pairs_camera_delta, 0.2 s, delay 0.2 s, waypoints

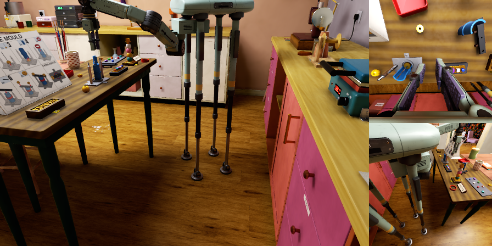R -516 -436 1479, 1 90 44, 27 -43 86, 24. Base. Camera 1285, -1 -90 -43

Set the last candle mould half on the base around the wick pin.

position x=-20 y=-8 z=+40 rotation rx=-0.4 ry=-32.1 rz=-15.5 | base forward=+0 left=+0 turn_left=+0.0
